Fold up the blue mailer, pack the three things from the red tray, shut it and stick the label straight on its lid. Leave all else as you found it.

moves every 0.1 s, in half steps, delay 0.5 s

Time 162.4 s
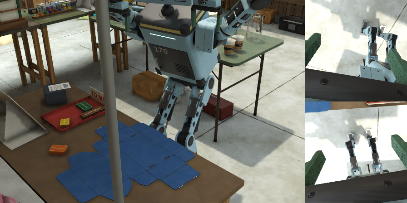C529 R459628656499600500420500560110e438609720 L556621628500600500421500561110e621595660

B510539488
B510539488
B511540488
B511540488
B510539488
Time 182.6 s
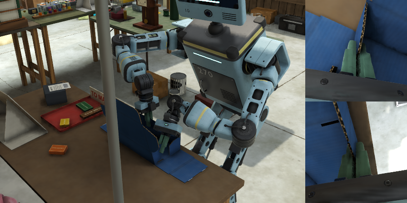C529 R492729607509599487573502568003e456658683 L503731554465572440416503553003e586703547

R495506504501500502500 L504528507
R495508509
R490508513499500498500
R471508531494500492500
R451508550487500485500e486510597
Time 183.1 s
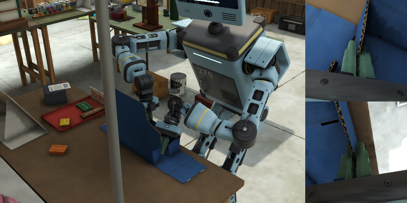C529 R492729606509599486574503567011e456658683 L503733555464574443416501554003e588704547

R441508561484500480500e491512613
R441508551485498481500
R438504512491498489500
R439502470496500495500
R464502434
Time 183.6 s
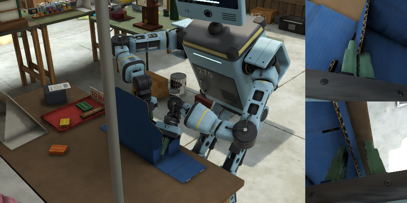C529 R489731610510598485574503568030e455659689 L503733556465576445416501554003e587704548

R493502418
R528500420
R554500427e509498428
R568502460e506494454
R566500490e504496479
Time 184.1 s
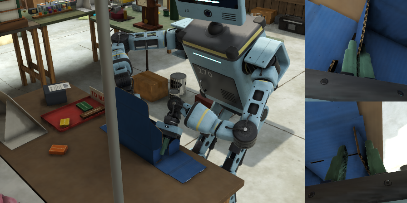C529 R473733617523594475573500568030e454662706 L503733556465576445416501554002e588704547

R541502503e501498494
R514500501
hold
hold
hold
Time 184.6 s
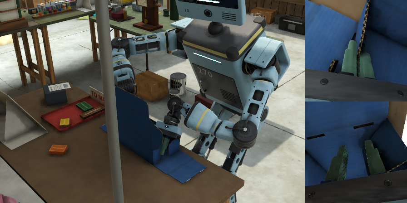C529 R481733600523594475573500568030e456663688 L503733556465576445416501554002e588704548

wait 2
R493502498
R463502499497500503500
R429500501492496506471
R418500510485482513500
R426498517474466519500
R432496522466450522500
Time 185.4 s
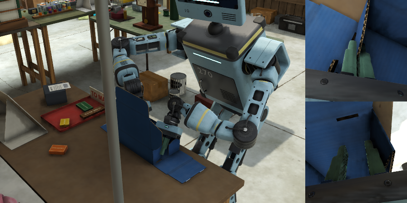C529 R487733600523594475574500568029e456662687 L503733556465576446416501555002e588704547

R437496523463438525500
R441498520465436526500
R446500516466438525500
R449500510466440525500e508536535
R449502508467440527500e513556528
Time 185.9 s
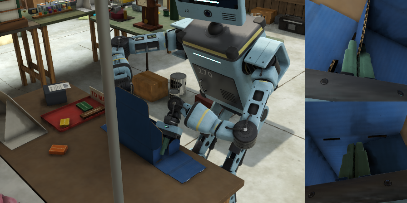C529 R471732602519592466563515576000e455664696 L503733556465576446416501555002e588704547

R448504509469442525500e515562519
R448506506469448522500
R447506489470456517500
R448506471472464510500
R469506453479474506500
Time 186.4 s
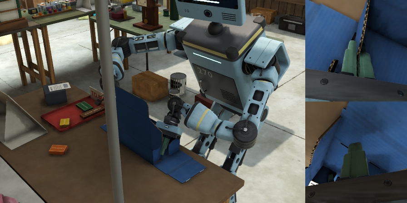C529 R455731607523583449507551586000e455670710 L503733556465576446416501555002e588704547

R499504442485484504500
R530502455488488510500
R552504481488488520500
R565504507497490534500
R572502519507494543500
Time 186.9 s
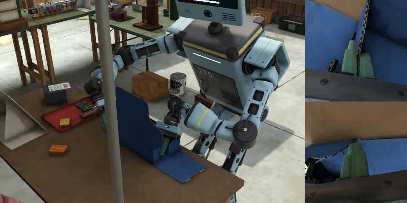C529 R441732606535571439462570561000e458682707 L503733556465576446416501555002e588704547

R575500506515500547500
R574502486521504545500
R559502462519508542500
R543502442516514539500
R521500431511514532500
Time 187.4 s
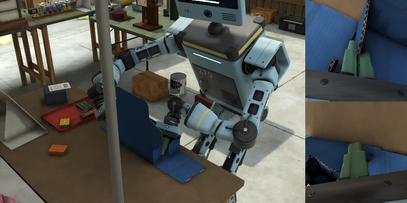C529 R452733599529573437441565548000e458682708 L503733556465576446417501555002e588704547

R499498426506510523500
R491500448503506513500
R494502479
R495502519500500497500
R496500555500498490500
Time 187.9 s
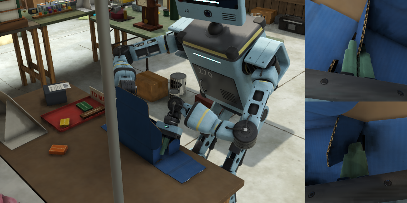C529 R468733591492586449426529560000e457678692 L503734556465576446417501555002e588704547

R487502573501492476500
R469498572501488460500
R456492572499488454500
R449488580494492458500
R451486589492494465500
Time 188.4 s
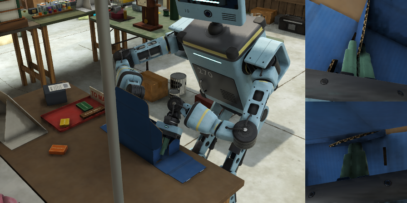C529 R468733586485586452426523563000e458678690 L503734556465576446416501555002e588704547

R458486594490496469500
R454488592488500473500
R447490587485508479500e519490580
R442496578483514485500 L501520502503500500500
R442504568484518490500 L501520502507500505500
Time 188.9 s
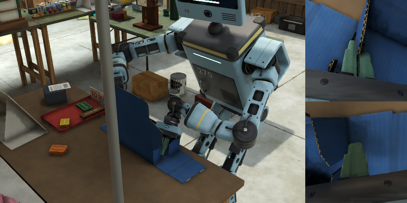C529 R458731607518585450433548557000e457676714 L503734556465576446416501555002e588704547

R465520539488516494500 L503518500512502508500
R494536505495508497500 L503518500516502513500
R523534474499502498500 L503518500514502511500
R537516454
R537478457 L500520503497502497500
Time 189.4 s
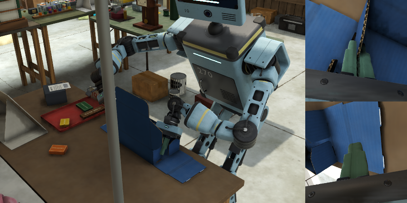C529 R445728629531573439446566552000e461675731 L503734556465577446416501555002e588704547

R529440466500500500514 L498522504488502489500
R532422463500498500510 L497522505490502490500
R532422461500500500540e489472486 L498522504496500495500
R540430454497500497540e489476483
R547444446494500492540
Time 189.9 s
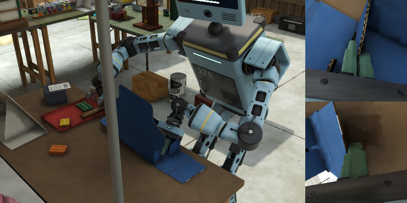C529 R445734629529569433452571552000e463678734 L504733555460578452417491554002e592705546

R552466440490500490538
R553484436486500489534
R552504440487500487500
R545518448491500489508
R539532456503500503500
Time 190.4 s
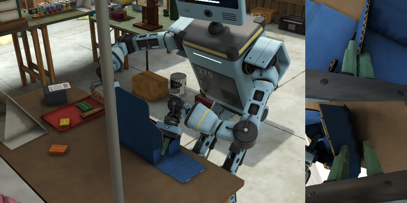C529 R455715619529568433452571551031e460672731 L504734556465577446416501555002e588705548

R534542462518500516500e487488446
R521532475518500516500
R508516491
hold
R498504501501498502500
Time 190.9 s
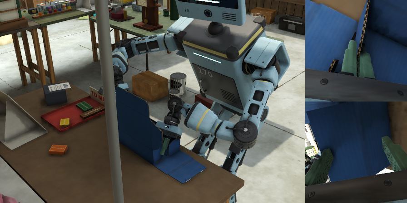C529 R469712604535558426460581544082e459677721 L504734556465577446416501555002e588705548

hold
hold
R503510495512502508493
R508518494522502518488
R506520492526502523500
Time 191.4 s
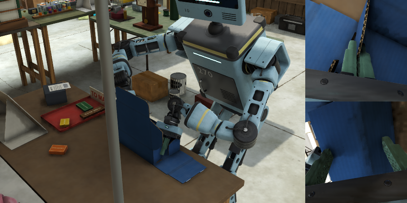C529 R474718598529567432453572551083e457675713 L504734556465577446416501555002e588705548

R503522495527502524494
R502522496529500526500
R502524496529500526494
R499524498526500525500
R499528498523500525493e503482446
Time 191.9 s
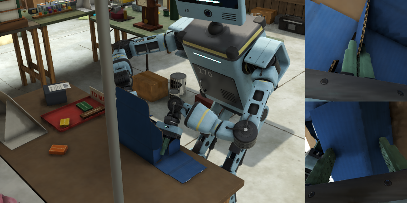C529 R475719598524574437449565556071e456673709 L504734556465577446416501555002e588705548

R496530501521502529500
R497530500517502530490
R493528504514502530489
R494528499509500526490
R487524497503500523500
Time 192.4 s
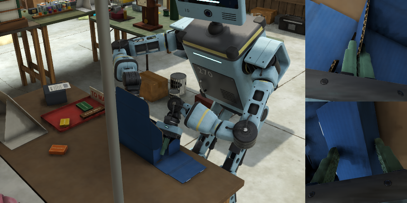C529 R475725598501592460437532571055e455667693 L504734556466577446416501554002e588705548

R485520494498500517490
R480514501499500508480
R481510502498500504481
R482510507
R482512507
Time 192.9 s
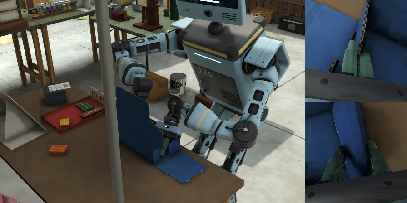C529 R474731599477593472433505574035e457666684 L504734556466577446416501554002e588705548

hold
hold
hold
hold
hold
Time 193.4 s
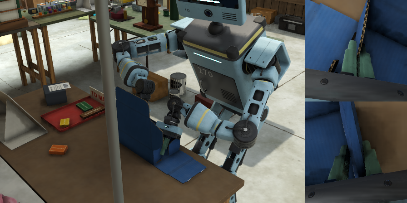C529 R471732599470590470433502574022e457666685 L504734556466577445416501554002e588705548

R490512500505502503493
hold
hold
hold
R492512496502502499496
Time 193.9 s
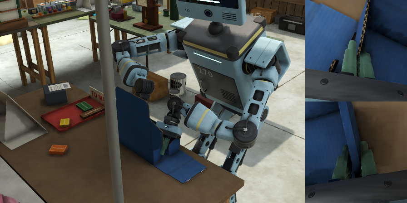C529 R471732600470590470433502574014e456666686 L504734556466577446416501554002e588705548

hold
hold
R493528498502502499508
R493542498
R493548498
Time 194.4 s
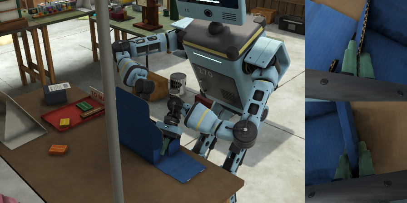C529 R470732600468590471433500574009e457666685 L504734556466577446416501554002e588705548

R496538498
R497530500
hold
hold
hold
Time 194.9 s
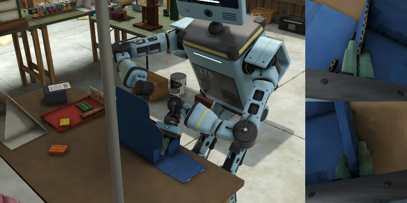C529 R470735600469590471433500574010e457668685 L504734556466577446416501554002e588705548

R496502498500500500500
hold
hold
hold
R499502498500500500500
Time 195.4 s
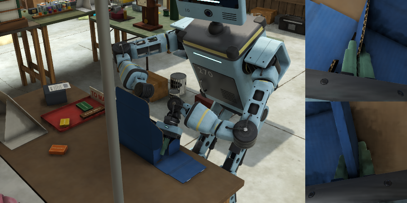C529 R470736600469591472433500574010e457668684 L504734556466577446416501554002e588705548

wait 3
R499502498500500500515 L497520505500502500514
L495520509500502500513
R496508498498502501500 L495520509
R494512499497502503487 L501514507501502502500
R494508499 L512486518503504500500
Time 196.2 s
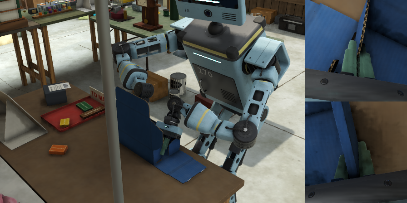C529 R470736600470591473433500574010e457668685 L504734556466577446416501554002e588705548

R496502501500500503476 L524454532506510501500
L528424528516524497500
L532416517529536492500
L539430494538538492500e552464453
L545450473542532497500e577470452
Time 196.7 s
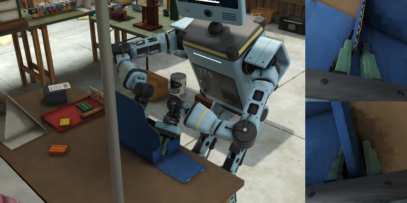C529 R470736600469591472433500574016e457668685 L504734558466578448417501556015e587705548

L553470451545524502500
L557488438548518505485
L561504429546510509500
L559510426543502514500
L554520427538496518500
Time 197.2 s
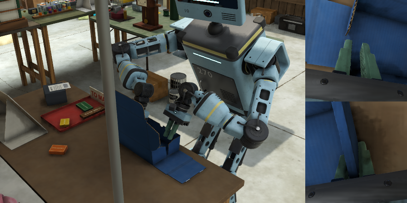C529 R470736600469591472433500574009e457668685 L513715561459588478435488575015e594699541

L553528426535492518500
L551540430530492517500
L549550437523494515500
R500502500495502497500 L542562447517496512500
R498500501491502492500 L531568462512498508500
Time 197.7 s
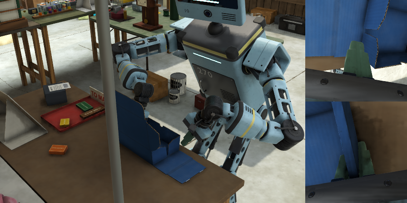C529 R470736600469591472433500574009e457668685 L528714544449584519446452569000e624696535

R498500501487500490500 L511562488507500505500
R497500500487500490500 L490550513
R500500500491500492500 L471530534
R500500500497500500500 L461506544
R502502499508500509500 L465466539
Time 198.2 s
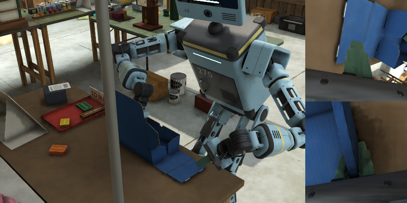C529 R470736600470591470433503575009e457669686 L541727527437570534451431553000e645698540

R500502497514500514500 L473430530500500500514
R500502497512500511500 L473418530500500500510
R500502500506500508500 L468422537500500500540
L457434548503500503540
L450450556508500506540
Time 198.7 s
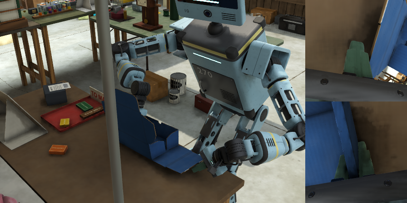C529 R469736600475590465434510574009e456670691 L536734533436568535452429552000e643704543

R500502500501498502500 L447470561512500511540
L445488563513500513538
L447506559513500513500
R498502501 L454520551509500508512
L462534542492500494500
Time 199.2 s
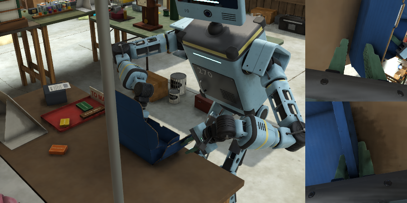C529 R470736600469591471434501575009e457669685 L526715543435567536454428551034e635701539

L471538534480500482500
L482526520483500485500
hold
hold
hold
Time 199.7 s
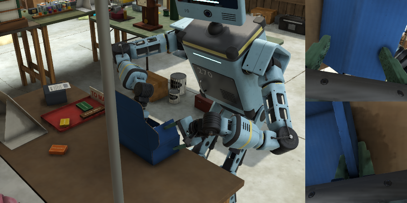C529 R470736600469591472433500574009e457669685 L512716559431560540458422546082e622709543

L485510497490502490496
L472518494479502481490
L475520495473500476500
L486522499471500474494
L494522499473500476500
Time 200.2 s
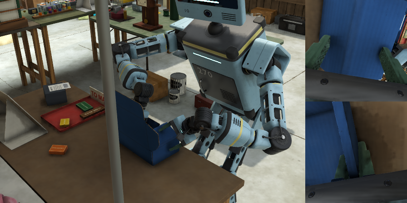C529 R469736600469591472433500574009e457669685 L510719562435567535453428551082e617709543

L497522500471500477495
L499526498469498478500
L500526500471498480493
L503526497469498484500
L502528499469498487490
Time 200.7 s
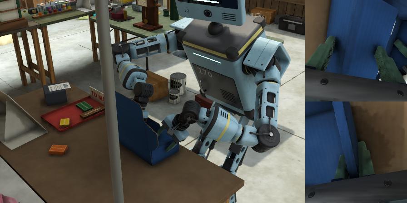C529 R469736600469591473434500575009e457669685 L505723561450584521442450564067e605705541

L503528495470498491487
L501526494471498496490
L497522490477498501491
L494516487484500503478
L499512483491502502500
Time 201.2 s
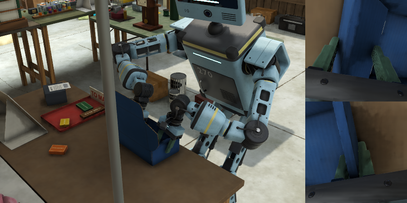C529 R469736600469591472434500575009e457669685 L506729560466594494435481573050e595701542

L503510485497502503490
L506510485497498500490
L506512488497498500490
L502512490497498497491e502496496
L502512493497498497500
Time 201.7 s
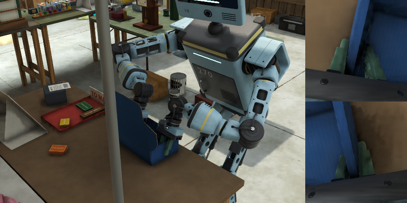C529 R469736601469591473434499575009e457669685 L506733558469591473433499575024e591701543

L501512494497498497495
hold
hold
L499526496
L497540497
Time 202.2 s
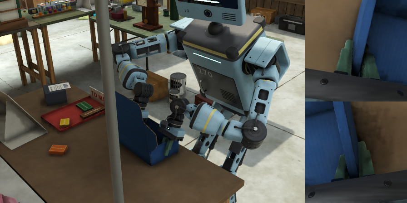C529 R469736600469591473434500575009e457669685 L507733556467591473434499575012e594700542

L500548497
L502544499
L503538500
L502536499
hold
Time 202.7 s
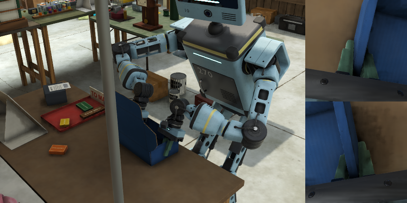C529 R469736601469591473434500575009e457669685 L507734555468590472434500575010e594700542

hold
R499502498500500500500 L499502498500500500500
hold
hold
hold
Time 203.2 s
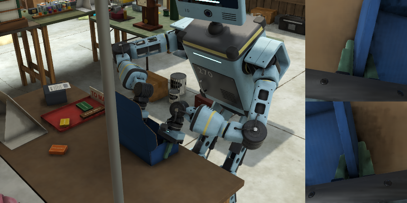C529 R469736601469591473434500575009e457669685 L507737555468591472434500575010e594701542

R500500500 L500500500500500500500
hold
hold
hold
hold
R500500500500500500519 L500500500500500500519
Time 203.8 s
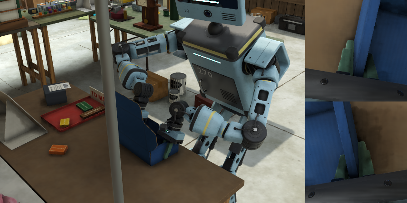C529 R469736600469591473434500575009e457669685 L507737555469591473434500575010e594701542

hold
hold
hold
R507484505498498501500 L505494503498498501500
R518450516 L513478510497498503500
R527420524500500500500 L521454516
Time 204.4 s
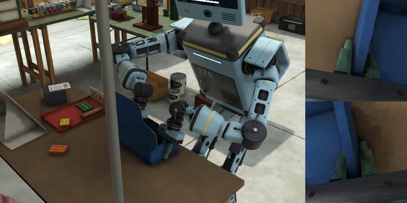C529 R469736600469591473434500575020e457669685 L507737555469591474434500576021e594701542

R533408527 L525430521
R522420531502506499500 L525422518
R504444530502512496500 L525428515e492458478
R480470542502526490500 L532446495501500502500e515452467
R455490565501548486500 L542466463503498503500e552466465
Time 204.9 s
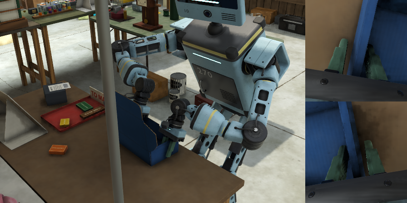C529 R472729603469591472434500575028e456666687 L509733557468591472434500575029e594701542

R442500581502558483500 L555484432504498505500e589480466
R443504582499556483500 L563498410504498507500e617484469
R458504563499542486500 L565504406504498507500e620482477
R482500528 L561500419503500503500e602476486
L563498423500500497500
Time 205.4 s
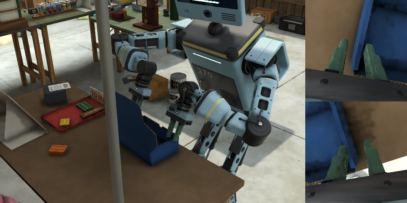C529 R472713613469592478446503584028e455658693 L517715559467590472434499575029e595693537

L571494416499498493500
L583492409498498491500
L590494408496500493500
R500500500 L588498418496502495500
L575502436499504498500
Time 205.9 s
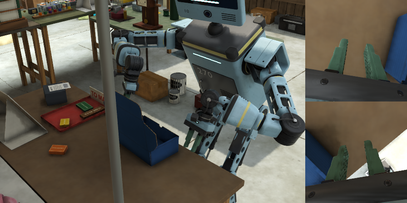C529 R462713628474596487480508598028e454658710 L534714536463589474433494574029e623687530

L551504458
L522502482
hold
L500500500
hold
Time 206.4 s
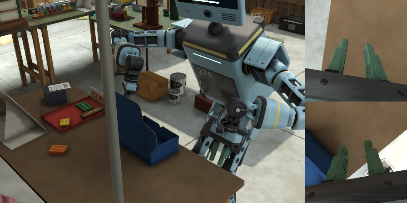C529 R462713628474596487479507598028e454658709 L557712513468590472433499574029e648675531

B504500498
B516498491
B531496483
B544495476
B552494472
B553494472
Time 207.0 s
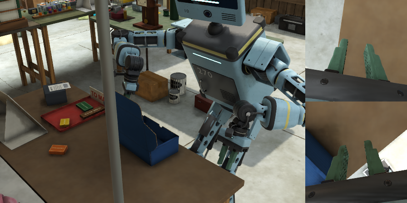C529 R462713628474596487479507598028e454658709 L561713510468590472434499575029e655671534

B546495475
B534496481
B519498490
hold
hold
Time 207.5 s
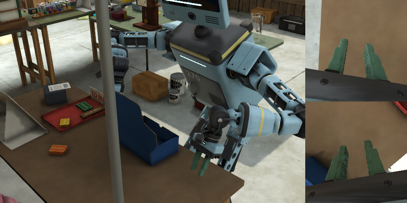C529 R441714627473596489487507599028e443658709 L531713501466590475440499580029e631671520

L504498502
hold
hold
hold
hold
